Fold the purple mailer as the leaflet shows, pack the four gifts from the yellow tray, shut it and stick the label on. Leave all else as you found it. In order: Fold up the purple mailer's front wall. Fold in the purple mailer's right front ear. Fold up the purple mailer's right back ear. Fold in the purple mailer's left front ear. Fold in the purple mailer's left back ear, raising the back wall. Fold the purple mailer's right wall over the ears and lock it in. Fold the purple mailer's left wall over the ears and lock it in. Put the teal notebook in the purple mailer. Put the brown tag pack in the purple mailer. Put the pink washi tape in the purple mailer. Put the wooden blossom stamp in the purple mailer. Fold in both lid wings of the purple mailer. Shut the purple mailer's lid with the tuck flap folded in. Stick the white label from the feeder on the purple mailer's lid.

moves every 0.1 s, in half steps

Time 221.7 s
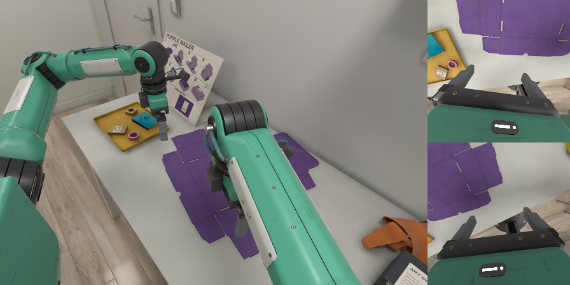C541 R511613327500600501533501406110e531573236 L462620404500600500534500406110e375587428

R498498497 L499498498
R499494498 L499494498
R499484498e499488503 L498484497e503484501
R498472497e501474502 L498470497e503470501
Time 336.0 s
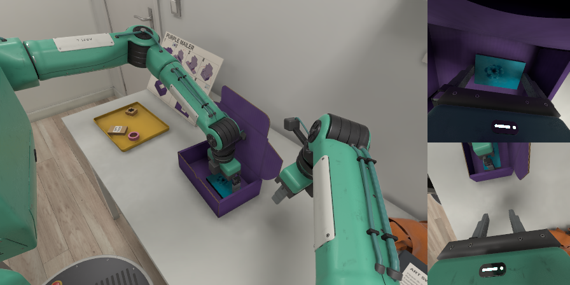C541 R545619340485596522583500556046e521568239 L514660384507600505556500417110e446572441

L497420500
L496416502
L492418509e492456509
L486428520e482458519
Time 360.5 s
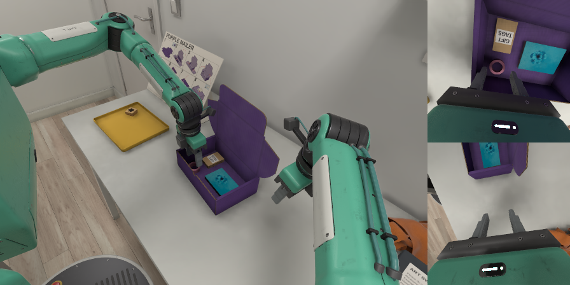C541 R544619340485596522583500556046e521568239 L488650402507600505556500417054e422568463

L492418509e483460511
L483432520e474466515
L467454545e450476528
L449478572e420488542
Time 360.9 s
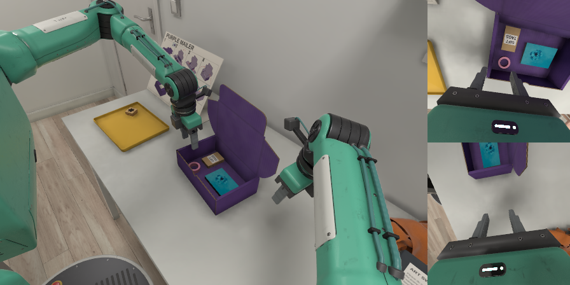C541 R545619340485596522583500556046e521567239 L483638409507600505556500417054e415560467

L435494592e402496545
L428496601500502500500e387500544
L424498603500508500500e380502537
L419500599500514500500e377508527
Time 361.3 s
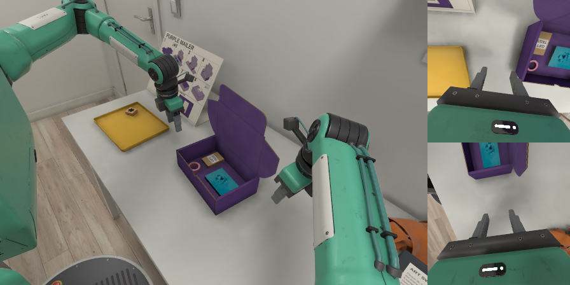C541 R544619340485596522583500556046e521568239 L467637432508600504552500415054e390560477

L417498595500524500500e374504519
L414498592500532500500
L410498589500540500500
L408500587502546501500
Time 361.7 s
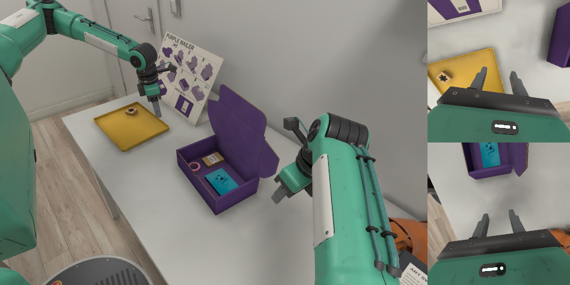C541 R544619340485596522583500556046e521568239 L448637452509600502528499404054e359562479

L409500586502548501500
L409498586502548501500
L408498587501548498500
L411498584501548498500
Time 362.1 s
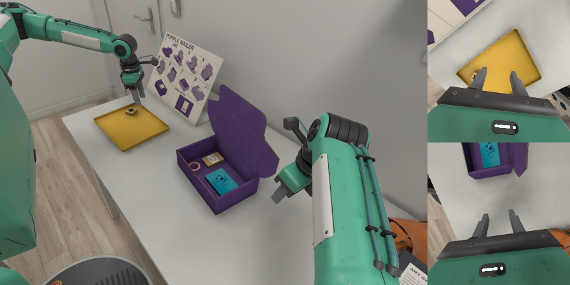C541 R544619341485596522583500556046e521568239 L428637472510600499492500400054e333565474

L413500581502546501500
L420504574502542501500
L442518553502530501500
L464538533502520501500
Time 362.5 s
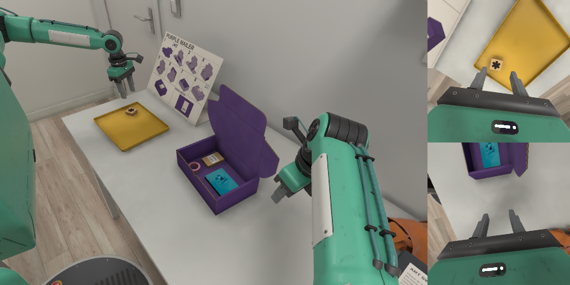C541 R544619341486597522583500556046e521568240 L412641487508600497466500406054e319567467

L483554514
L496556502
L500534497
L500510497501500498500
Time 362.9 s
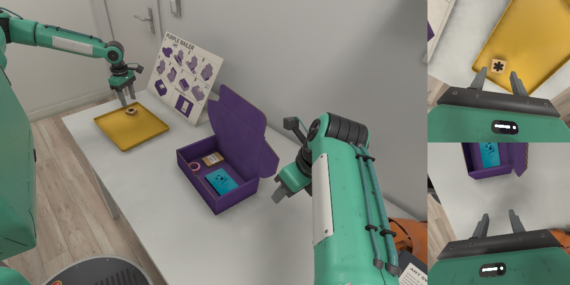C541 R544619341485597522583500556046e521568240 L411650488508600497463500407054e320567468

hold
hold
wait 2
L500496497
L501496496
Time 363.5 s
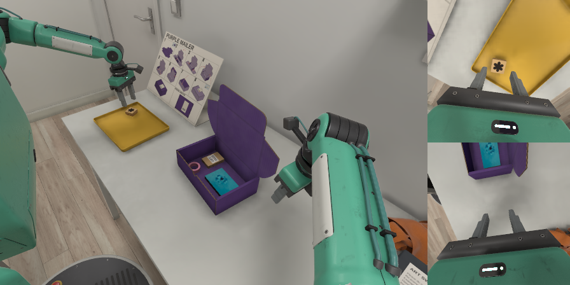C541 R544619341486597522583500556046e521568240 L411650488508600497463500407054e320567468

hold
hold
hold
L498520499
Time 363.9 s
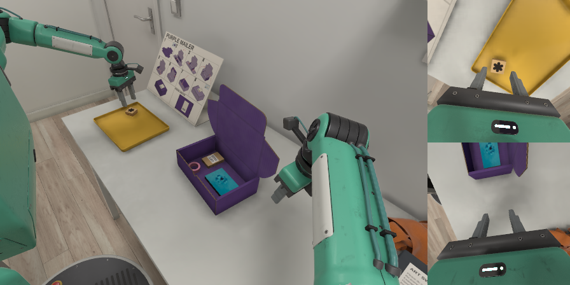C541 R544619341486596522583500556046e521568240 L412651488509600497463500407054e320567468

L497542500
L497544500
L498536499500502500500
L498532496
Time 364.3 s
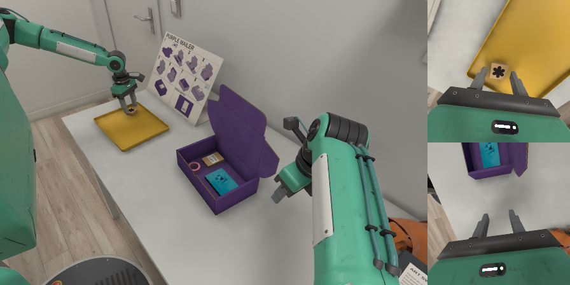C541 R544619341486597522583500556046e521568240 L411660488508600497462500407054e323568469

L500528497
L498518499
hold
hold
hold
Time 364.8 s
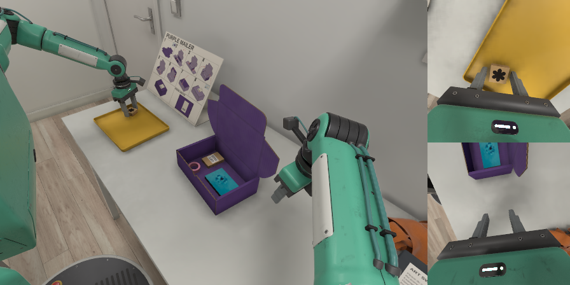C541 R544619341486597522583500556046e521568240 L411664488508600497462500407054e325568470

hold
L500496497500500500497
L500498497500500500496
L500498497500500500497
hold
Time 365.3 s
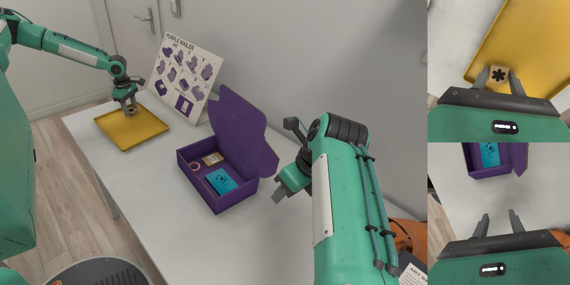C541 R544619341486597522583500556046e521568240 L411664488508600497462500407048e325568470

L498496499500500500497
hold
L498498499500500500497
hold
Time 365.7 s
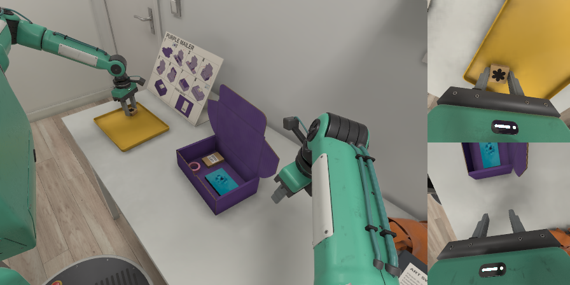C541 R544619341486597522583500556046e521568240 L411664488508600496462500407042e325568470

L500498497500500500497
hold
L500498497501500498497
hold
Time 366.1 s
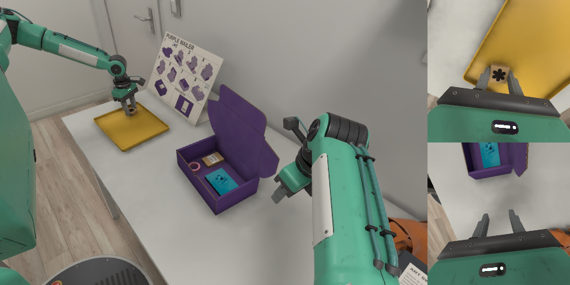C541 R544619341486597522583500556046e521568240 L411664488508600497462500407039e325568470

L498498499
hold
hold
L498478499
L498454499
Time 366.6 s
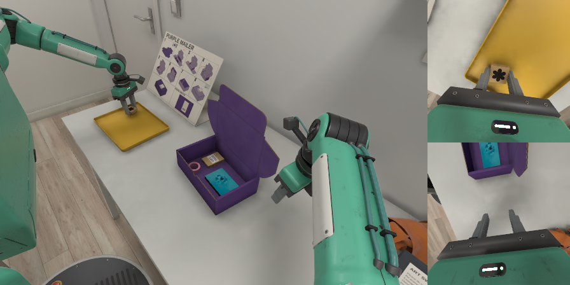C541 R544619341485597522583500556046e521568240 L411661488509600497462500407039e324568470

L500428497
L501412496
L510410488502502501500
L524418478500506503500
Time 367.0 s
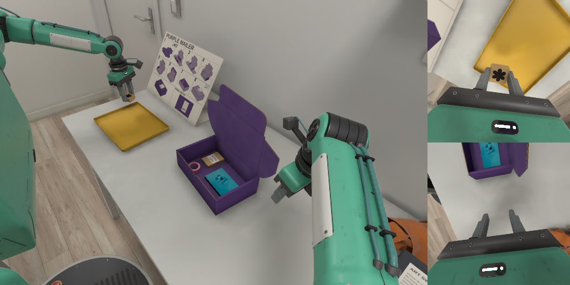C541 R544619341486597522583500556046e521568240 L413643486508600497461501408039e319567467

L549444458499514502500
L571472437500522500500
L587490422500526500500
L592496415500526500500e597494537
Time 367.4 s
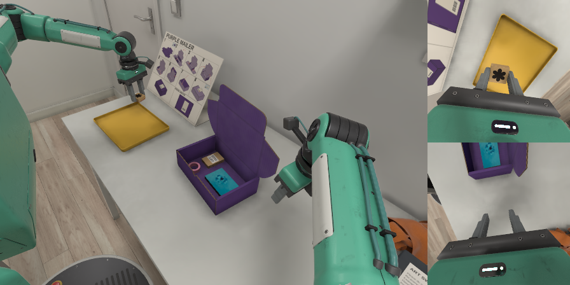C541 R544619341486597522583500556046e521568240 L430637472507600496447500415039e331567473

Re502496501 L595498415500528500500e608492533
L595498415498528499500e613494530
L595498415498528499500e619498520
L596496414500528500500e627496513
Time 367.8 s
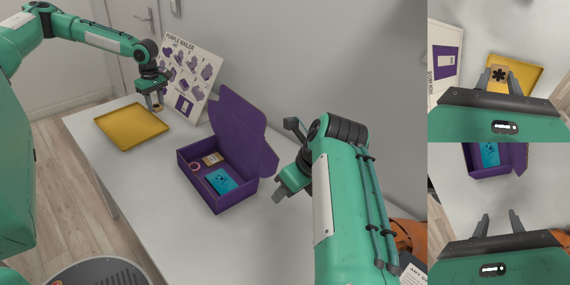C541 R544619341486597522583500556046e521567240 L451637454506600494430500429039e355565479

L595498412500526500500e632496504
L593498411500524497500e626500496
L587498409500520497500e624500487
L581498404500514500500e625502479
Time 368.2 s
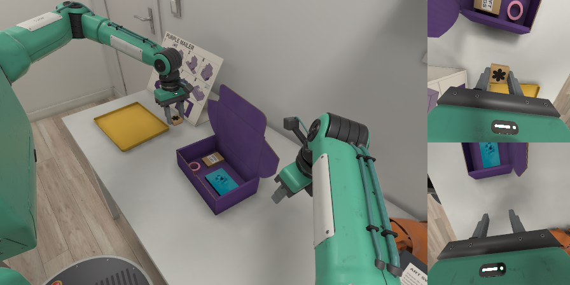C541 R544619341486597522583500556046e521567239 L472637434505600493419500442039e383565478

L577498400500508500500e622504470
L574498397e617504463
L572496393e613506456
L569496396e608504450
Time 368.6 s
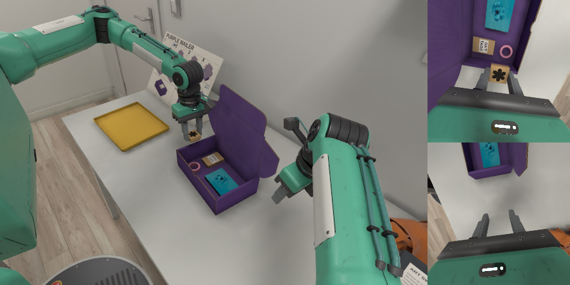C541 R544619340485596522583500556046e521567239 L489637410504600493417500444039e409565470

L559500408e595506449
L546502427e574506455
L527518455498502499500e548512468
Re502504504 L511530481e523520482
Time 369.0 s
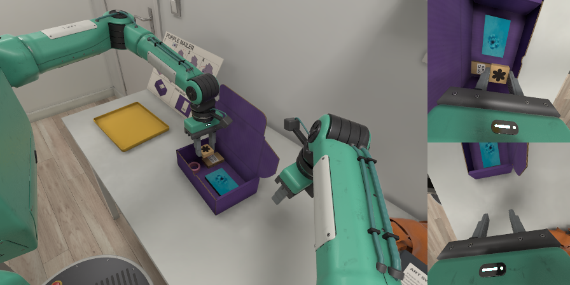C541 R545619340485596522583500556046e521567239 L498640397504600493417500444039e425566461

L501522496
hold
hold
L497498500
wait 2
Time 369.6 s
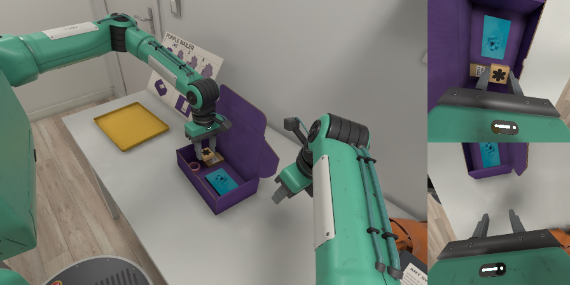C541 R544619340485596522583500556046e521568239 L498642396505600492417500444039e426568460

hold
L496500502
hold
hold
hold
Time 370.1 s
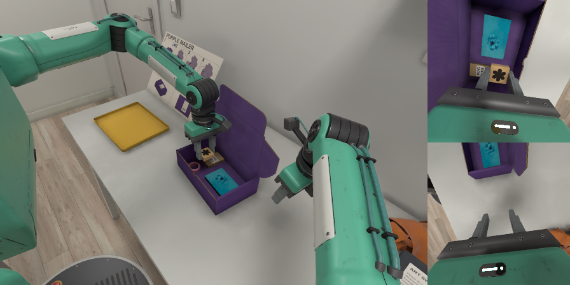C541 R544619340485596522583500556046e521568239 L498642397505600492417500444039e426568461

L495524503
L491550508500502500500
L492562506
L496564502
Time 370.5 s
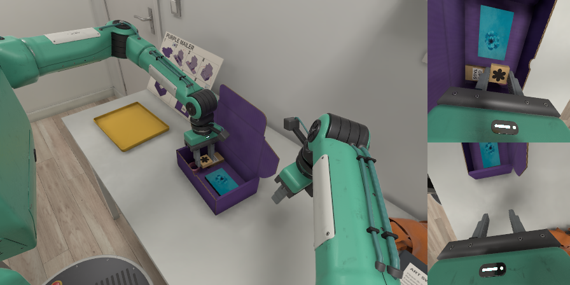C541 R544619340485596522583500556046e521568239 L497653398504600492416500445039e425573461

L497556500e506528492
L498544499e506522492
L498532499e505516494
L497526500
